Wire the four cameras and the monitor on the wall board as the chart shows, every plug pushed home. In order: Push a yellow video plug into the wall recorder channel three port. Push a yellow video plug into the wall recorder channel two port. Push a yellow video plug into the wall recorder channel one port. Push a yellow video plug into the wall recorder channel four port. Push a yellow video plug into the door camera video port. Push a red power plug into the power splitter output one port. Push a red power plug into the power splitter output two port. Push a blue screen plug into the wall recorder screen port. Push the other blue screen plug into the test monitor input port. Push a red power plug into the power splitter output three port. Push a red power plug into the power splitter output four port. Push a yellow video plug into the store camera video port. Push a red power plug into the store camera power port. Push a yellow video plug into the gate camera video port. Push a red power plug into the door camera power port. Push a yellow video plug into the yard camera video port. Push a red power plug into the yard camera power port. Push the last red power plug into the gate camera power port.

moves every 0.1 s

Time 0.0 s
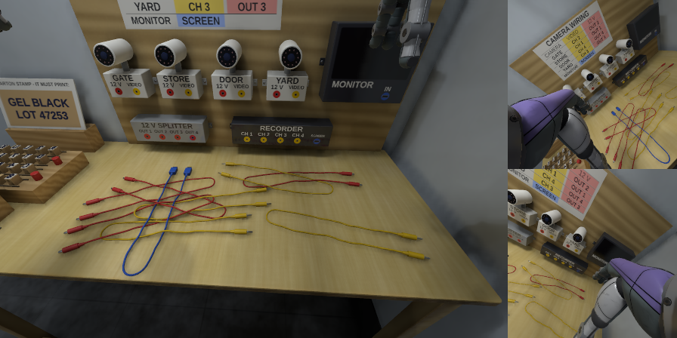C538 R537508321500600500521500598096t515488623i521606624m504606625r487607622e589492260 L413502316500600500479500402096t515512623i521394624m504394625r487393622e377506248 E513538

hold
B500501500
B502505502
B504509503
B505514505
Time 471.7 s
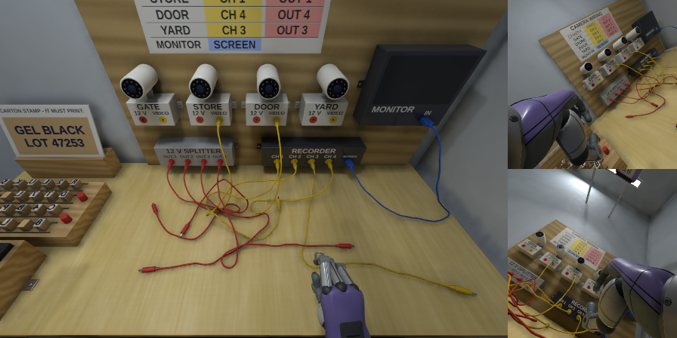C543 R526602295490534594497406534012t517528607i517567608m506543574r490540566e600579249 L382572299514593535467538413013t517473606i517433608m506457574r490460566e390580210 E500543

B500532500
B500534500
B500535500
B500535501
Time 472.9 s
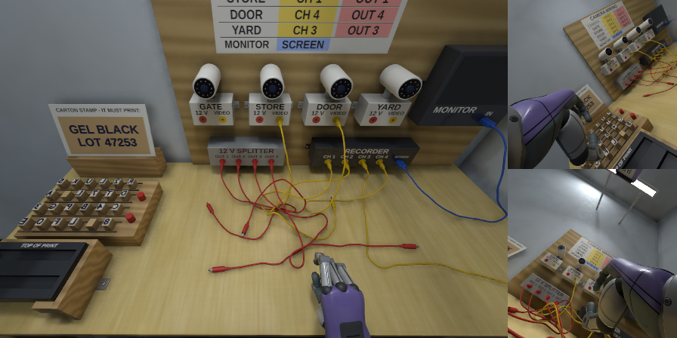C543 R526602295491534594497406534012t517528607i517567608m506543574r490540566e601579249 L382572299514593535467538413013t517473606i517433608m506457574r490460566e391580210 E500543

B500505500
hold
hold
hold
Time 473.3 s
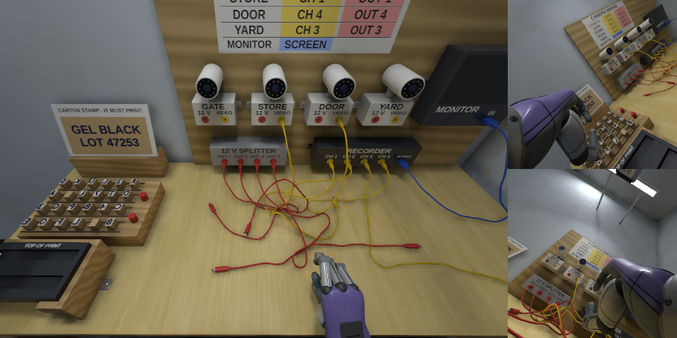C543 R526602295491534594497406534012t517528607i517567608m506543574r490540566e601579249 L382572299514593535467538413013t517473606i517433608m506457574r490460566e391580210 E500543

hold
hold
hold
R496495506496503502500
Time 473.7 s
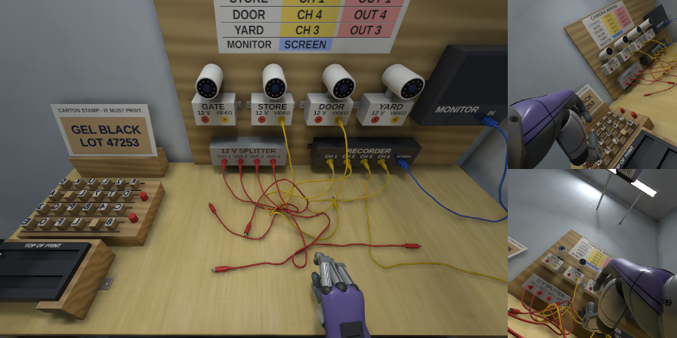C543 R526602295490534594497406534012t517528607i517567608m506543574r490540566e601579249 L382572299514593535467538413013t517473606i517433608m506457574r490460566e390580210 E500543

R492490512491507505500
R487484518486510508500e485512506
R483479523481513511500e477521501
R481476526479514512500e465530499
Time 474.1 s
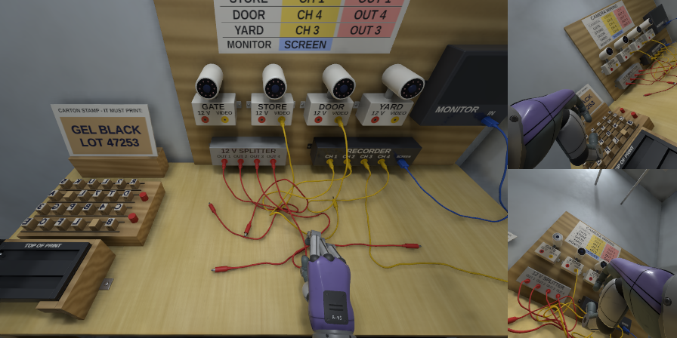C543 R521596302499552585514415552012t517528607i517567608m506543574r490540566e594585251 L382572299514593535467538413013t517473606i517433608m506457574r490460566e390580210 E500543

R481476527479515512500e451535500
R482476527479515512500e436536503
R482476528478515513500e422531506
R482477530476513513500e417518517
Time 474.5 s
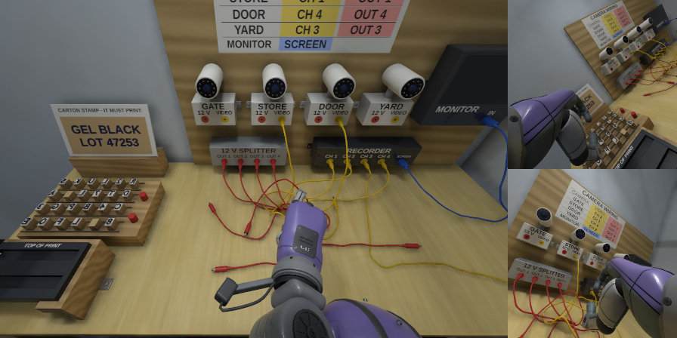C543 R513587313503577564541441570012t517528607i517567608m506543574r490540566e567599252 L382572299514593535467538413013t517473606i517433608m506457574r490460566e390580210 E500543

R482481530476508511500e428500528
R485491524480494508500
R488500519484481506500e497493514
R493508513490475504500e519496505
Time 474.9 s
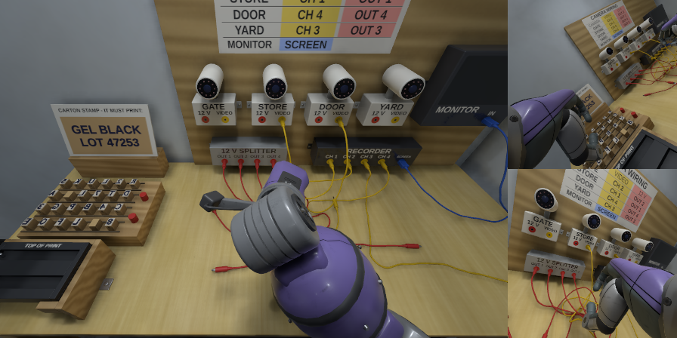C543 R506583323490593536540471587012t517528607i517567608m506543574r490540566e550598261 L382572299514593535467538413013t517473606i517433608m506457574r490460566e391580210 E500543

R495512510493473503500e526499498
R495513508493471502500e527498496
R494514508493470502500e526496498
R495514509494471503500e524494501
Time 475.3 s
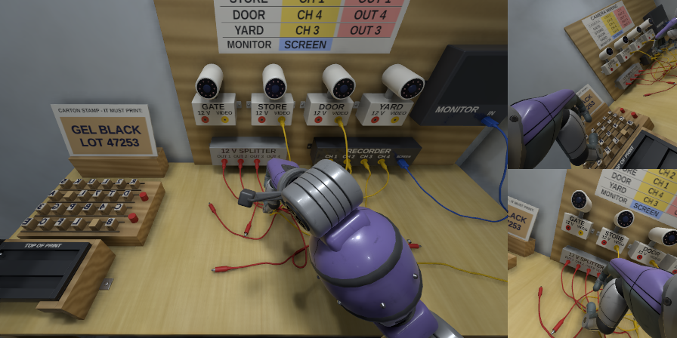C543 R502588326476595517501483598012t517528607i517567608m506543574r490540566e560597261 L382572299514593535467538413013t517473606i517433608m506457574r490460566e390580210 E500543

R495514509493471503500e522492505
R494514509493471503500
R494514510493471503500
R494514510493472503500
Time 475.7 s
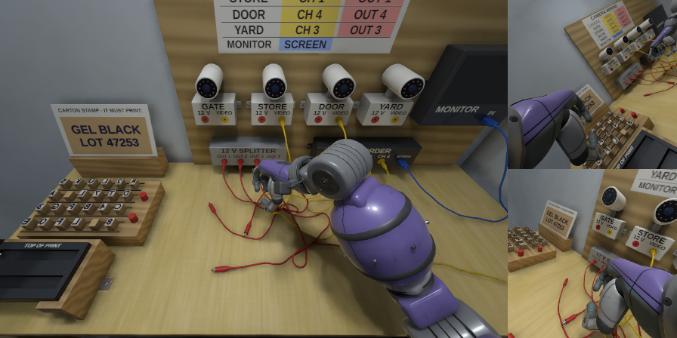C543 R499594329469595495459492591012t517528607i517567608m506543574r490540566e567593265 L382572299514593535467538413013t517473606i517433608m506457574r490460566e390580210 E500543

R494514510493471502500
R493515509493472502500
R492514509493472503500
R492515509494472503500
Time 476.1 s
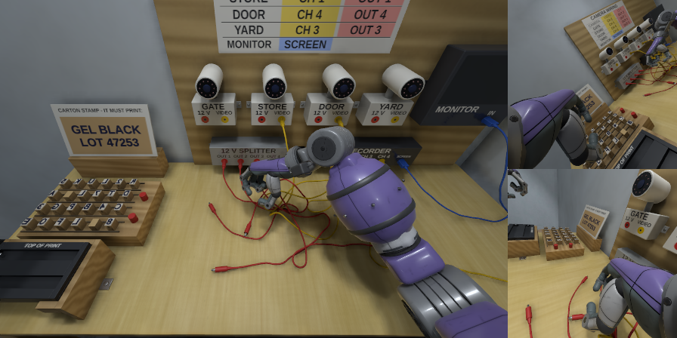C543 R496600332473592471425499566012t517528607i517567608m506543574r490540566e565586274 L382572299514593535467538413013t517473606i517433608m506457574r490460566e390580210 E500543

R492517509494473502500
R495524508496479501500
R497530508498484501500
R500530506499489500500
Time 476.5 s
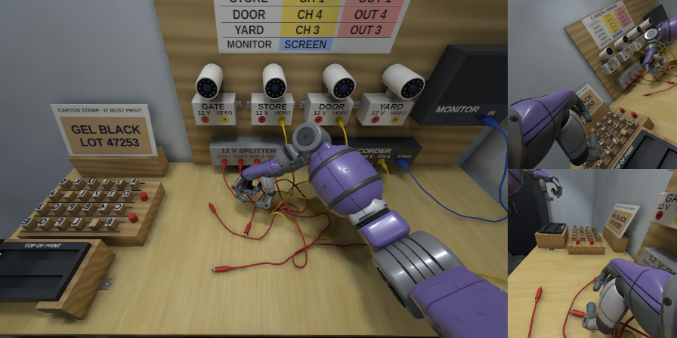C543 R494610335483589458407500537012t517528607i517567608m506543574r490540566e556579283 L382572299514593535467538413013t517473606i517433608m506457574r490460566e390580210 E500543

R500523505500494500500
R500514502501497500500
hold
hold
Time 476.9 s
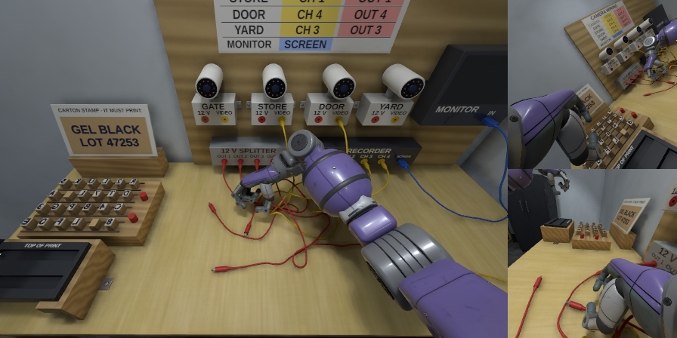C543 R494616336485589457405500531012t517528607i517567608m506543574r490540566e553578285 L382572299514593535467538413013t517473606i517433608m506457574r490460566e390580210 E500543

hold
R499510496
R497520492500499499500
R496522490
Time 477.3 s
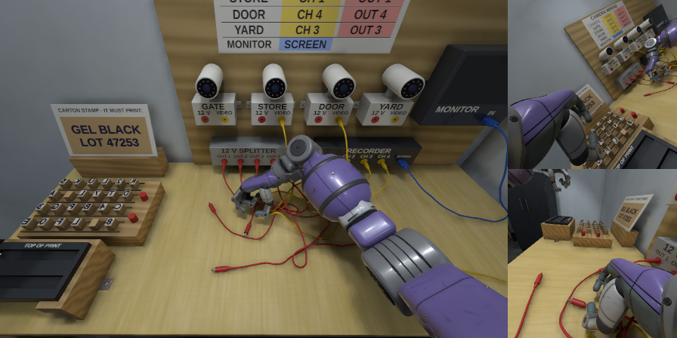C543 R494621334486589457405500531012t517528607i517567608m506543574r490540566e553580283 L382572299514593535467538413013t517473606i517433608m506457574r490460566e390580210 E500543

R496520491500499500500
R498516492
R498512494
R499507497
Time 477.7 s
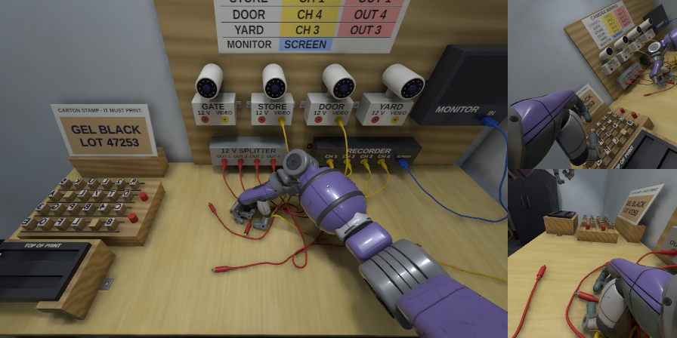C543 R492628331487589457405500530012t517528607i517567608m506543574r490540566e553583281 L382572299514593535467538413013t517473606i517433608m506457574r490460566e390580210 E500543

hold
hold
Rt501505500i501495500
Rt500505500
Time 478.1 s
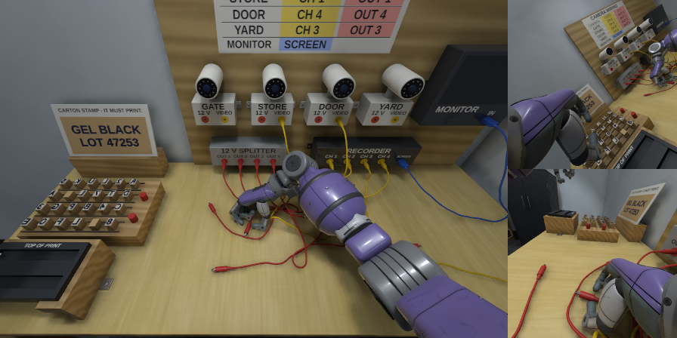C543 R492628331487589457405500530011t517528606i517566608m506543574r490540566e552583280 L382572299514593535467538413013t517473606i517433608m506457574r490460566e390580210 E500543

Ri500495500
Ri500495500
Ri501495500
Rt500501500i501495500
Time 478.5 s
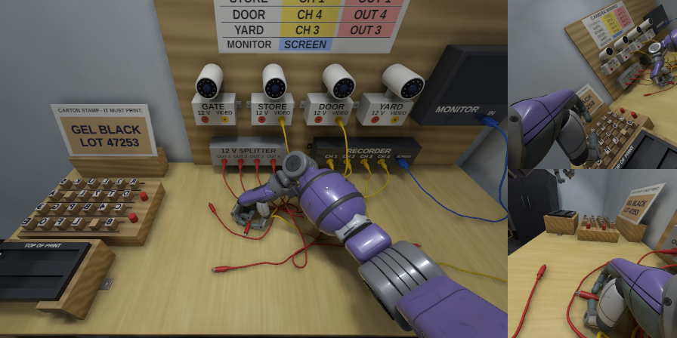C543 R492628331487589457405500530003t518533606i519559608m506543574r490540566e552583280 L382572299514593535467538413013t517473606i517433608m506457574r490460566e390580210 E500543

Rt500503500i501495500
Ri500495500
Rt500501499i500498499
Rt500506497i501494496m500500498r500501498
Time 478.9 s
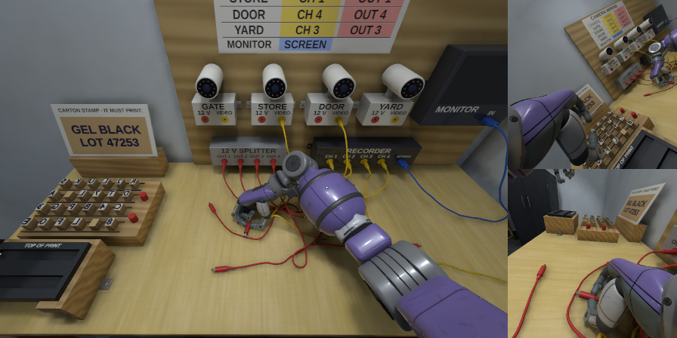C543 R492628331487589457405500530001t518533606i519556608m506543574r490540566e553583280 L382572299514593535467538413013t517473606i517433608m506457574r490460566e390580210 E500543

Rt501511495i502490494m500500497r500500497
Rt501511495i502489494m500500497
Ri502491495m500500497r500500497
Rt501511495i501490495m500500497r500500497
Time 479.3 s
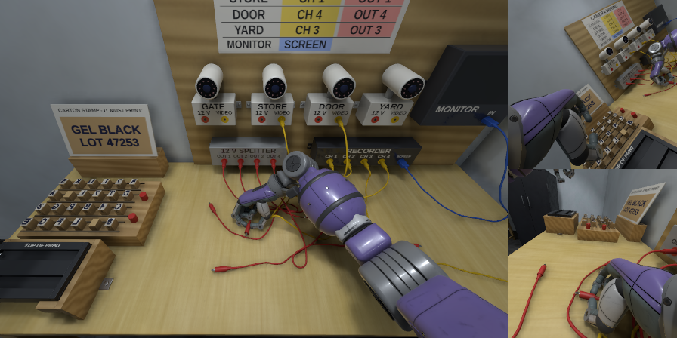C543 R492628331487589457405500530000t518535606i521556608m506543570r490540562e553583280 L382572299514593535467538413013t517473606i517433608m506457574r490460566e390580210 E500543

Ri501489494m500500497
Rm500500497r500500497
Rm500500497
hold
R500496500m500500497r500501498
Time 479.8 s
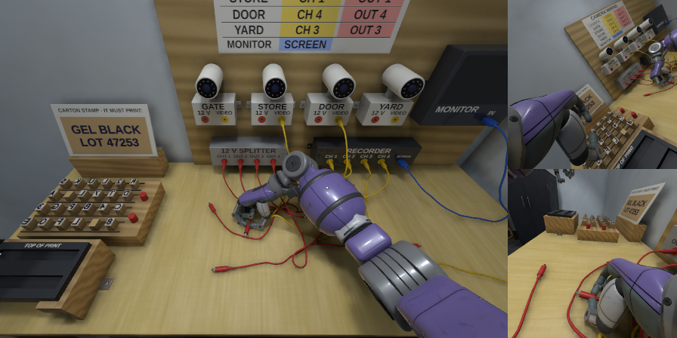C543 R492628331487589457405500530000t518535606i519555608m506543566r490540559e553583280 L382572299514593535467538413013t517473606i517433608m506457574r490460566e390580210 E500543

R500488500
R500479500t501510495i502491495m500501498
R500476500t500506497i501494497r500501499
R500481500m500501499
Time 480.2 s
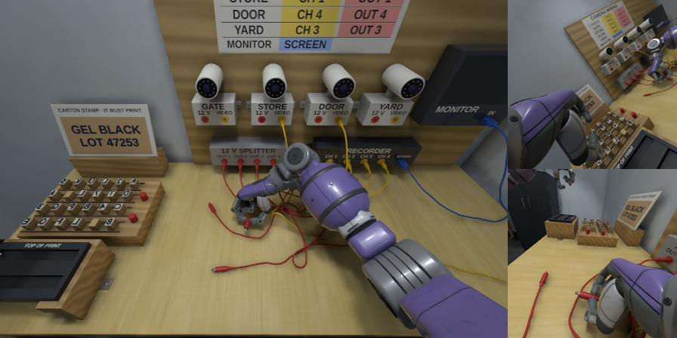C543 R492622331487589457405500530000t518535606i519556608m506544564r490541557e554583281 L382572299514593535467538413013t517473606i517433608m506457574r490460566e390580210 E500543

R500491500m500501499r500501499
Rr500501499
hold
hold
R500492501498505498500
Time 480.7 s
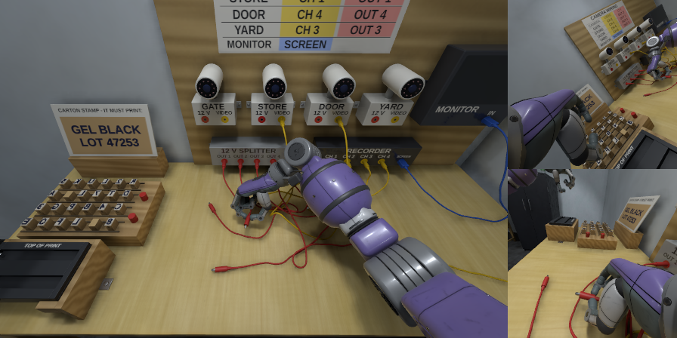C543 R492618331487589457405500530001t517534606i519555608m506545563r490543555e554582281 L382572299514593535467538413013t517473606i517433608m506457574r490460566e390580210 E500543

R500484502496511496500
R500474503494517494500
R500467503492522492500t501507497
R500462504491525491500t501508496i501492496
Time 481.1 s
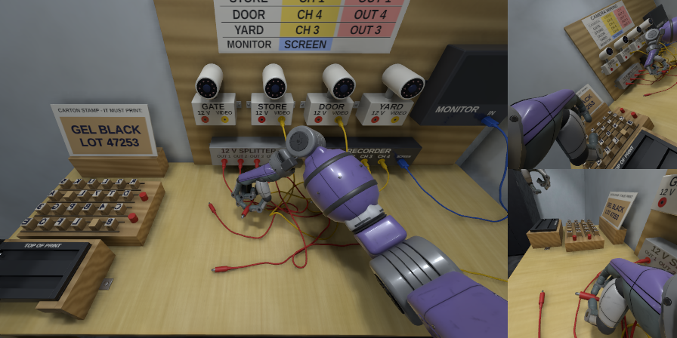C543 R492608332484587453415512552001t517534606i519556608m506545563r490543555e557581282 L382572299514593535467538413013t517473606i517433608m506457574r490460566e390580210 E500543

R500462505491525491500t502509496
R499461505491526491500t502510495i502490495e505485511
R499461504490527491500t501511495i502489494e506480514
R501464504490526492500t501512494e501480514
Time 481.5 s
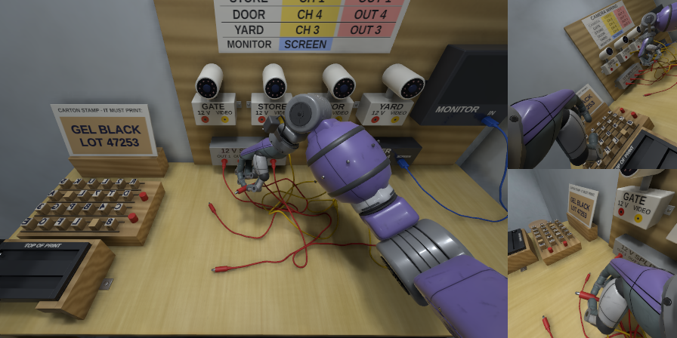C543 R492590333476583449444531577001t517534606i519555608m506545563r490543555e559575286 L382572299514593535467538413013t517473606i517433608m506457574r490460566e390580210 E500543

R502466506489526493500e498481513
R502470508488527496500i500489493e502478513
R503476509488527498500e504479511
R505480510488527499500e507480509
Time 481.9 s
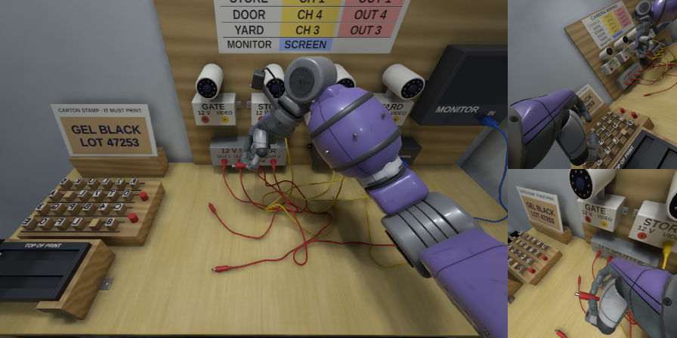C543 R492577337461576448481548586000t516535607i520555608m506545563r490543555e560566292 L382572299514593535467538413013t517473606i517433608m506457574r490460566e391580210 E500543

R506483511487526501500e510481507
R506484511487526502500t503508496i501492496e509483506
R506485511488526502500i500494496e508485504
R505487511488527503500t502506497i500495497e508487503
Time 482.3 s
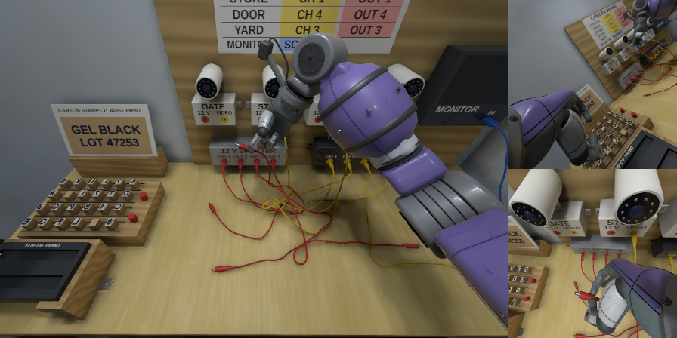C543 R494570342440566454512564576001t517534607i520555608m506545563r490543555e563559294 L382572299514593535467538413013t517473606i517433608m506457574r490460566e390580210 E500543

R506489511489527504500e506493501
R506493510489526505500
R505494509489526506500
R505498509489526507500
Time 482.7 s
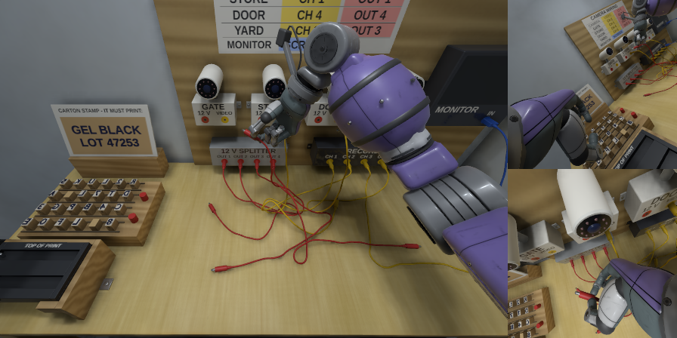C543 R495566347421554472534577554001t518534607i519555608m506545563r490543555e565558294 L382572299514593535467538413013t517473606i517433608m506457574r490460566e391580210 E500543

R505500509490527507500
R505503509491527508500
R504505509492527509500
R504507508492526510500
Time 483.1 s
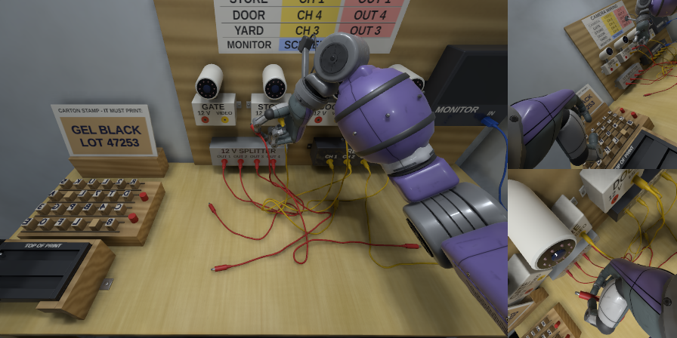C543 R497566352409542500540587527001t518534607i519555608m506545563r490543555e566563291 L382572299514593535467538413013t517473606i517433608m506457574r490460566e391580210 E500543

R504508508493527511500
R504509508493527511500
R503508509493525510500
R501510516494521508500
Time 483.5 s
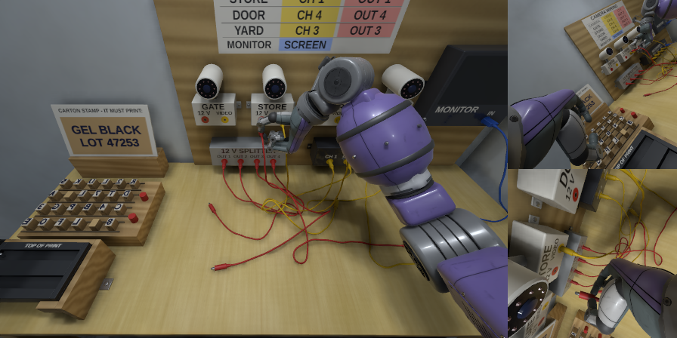C543 R499569357410529533531595502001t518534607i519555608m506545563r490543555e566572287 L382572299514593535467538413013t517473606i517433608m506457574r490460566e390580210 E500543

R501511523496515506500
R501509524498508503500
R500506521
R500503513t501507497i501494496
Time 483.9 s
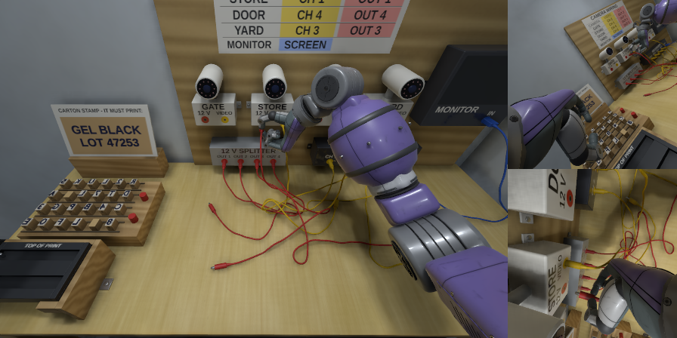C543 R499573367414526544526596494001t518534607i519555608m506545563r490543555e562571288 L382572299514593535467538413013t517473606i517433608m506457574r490460566e390580210 E500543

R500501505t501506497i501494497
Rt501507496i501493496
R500500501t501506497i501494497
hold
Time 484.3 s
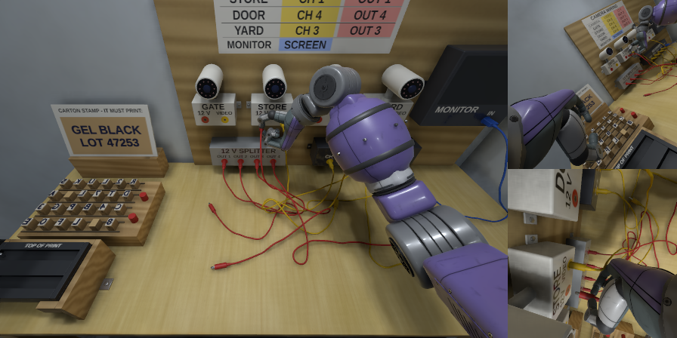C543 R499573368414526544526596494001t518534606i519555608m506545563r490543555e561571289 L382572299514593535467538413013t517473606i517433608m506457574r490460566e390580210 E500543

hold
R500500504498498500500t501507497i501493496
R500500508496496500500
R500500509496496500500t501509496i501492495
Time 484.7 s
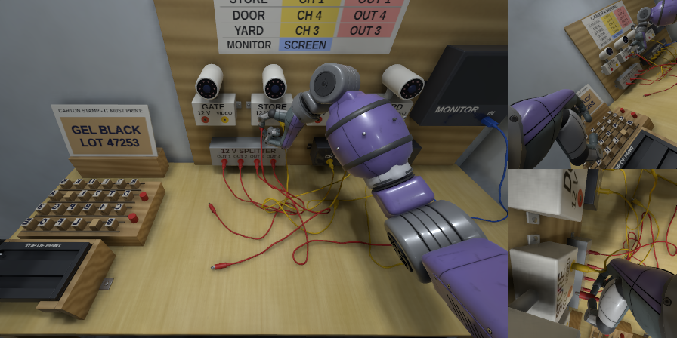C543 R499574370413527541526596492001t518534606i519555608m506545563r490543555e560569290 L382572299514593535467538413013t517473606i517433608m506457574r490460566e390580210 E500543

R500500508t501510495i501490494
R501499507t501512494i501489493
R501498506t502513493i503488493
Rt502514492i502486491
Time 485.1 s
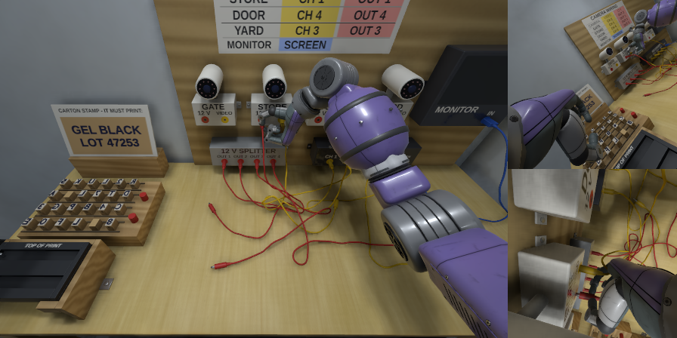C543 R499574373412528539526596491000t516535606i523556609m506545563r490543555e559566292 L382572299514593535467538413013t517473606i517433608m506457574r490460566e390580210 E500543

Rt503515491i499485490
hold
hold
Rt503515492
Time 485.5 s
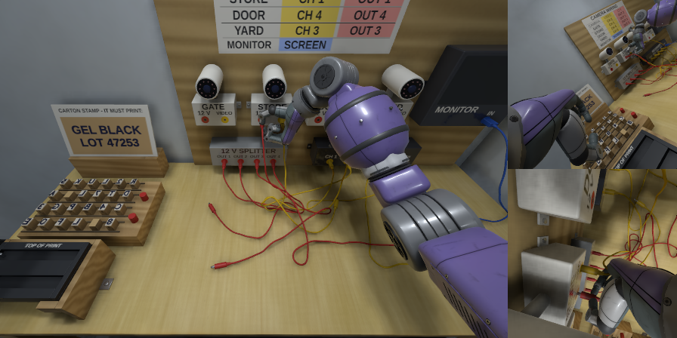C543 R499573373412527540526596491000t516535606i519556608m506545563r490543555e559566292 L382572299514593535467538413013t517473606i517433608m506457574r490460566e390580210 E500543

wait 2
R500500502t504518489i504483488
Ri504482488
R500500503t504519489
R500500505
R500500506i504482487
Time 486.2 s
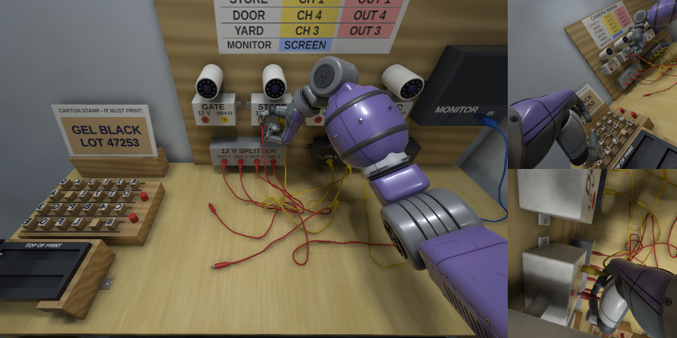C543 R499573374412527539526596491000t516535606i519556609m506545563r490543555e558565293 L382572299514593535467538413013t517473606i517433608m506457574r490460566e390580210 E500543

R500500507
R500499507
R499499508
R499498509
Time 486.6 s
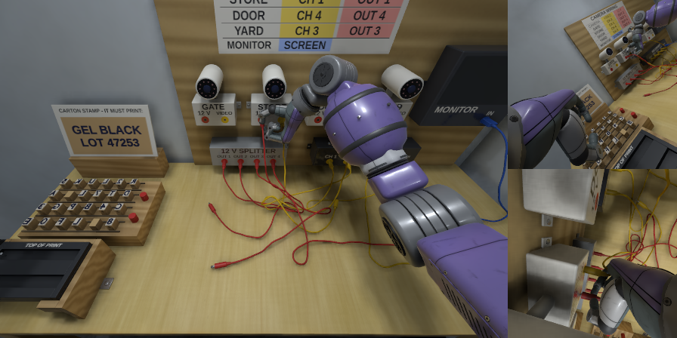C543 R499573375412527540526596491000t514536606i519556609m506545563r490543555e558564293 L382572299514593535467538413013t517473606i517433608m506457574r490460566e390580210 E500543

R499498509500499500500
R500498507
R500498507
hold
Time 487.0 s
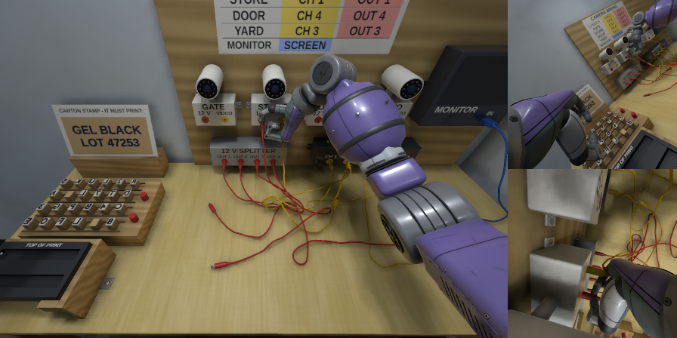C543 R499573376412527539526596491000t514536606i519556609m506545563r490543555e557563294 L382572299514593535467538414013t517473606i517433608m506457574r490460566e390580210 E500543

R500498507
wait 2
R500499503t506516491i504484489m500500501r500500501
R500499500500500500500t504506497i501494494m500499505r500499505
Rt503496500i499506498m500499509r500498508
R501499500t503491502i499510499m500499509r500499507
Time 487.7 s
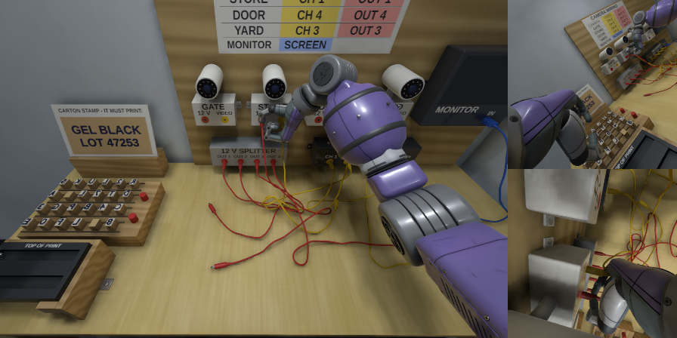C543 R499573375412527540525596490000t516536605i518558607m506544567r490542560e557564293 L382572299514593535467538413013t517473606i517433608m506457574r490460566e391580210 E500543

R507497496t502490501i499511500m500500506r500499505
R513495489t501494501i499509501m500500503r500499504
R516490480m500500502r500499502
R518485473500499500500i500501501
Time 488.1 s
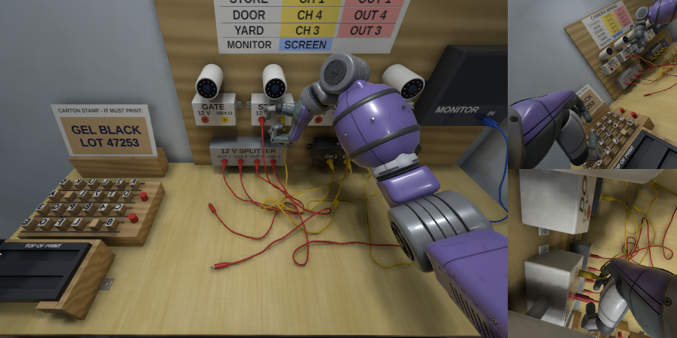C543 R503571372412527539525596491014t518527607i517569608m506543573r490540566e562566291 L382572299514593535467538413013t517473606i517433608m506457574r490460566e391580210 E500543

R520482466501496499500i500498500
R522481460501491499500t499501500i500497500
R528489460503483498500e532503485
R534498462505475496500e543494483
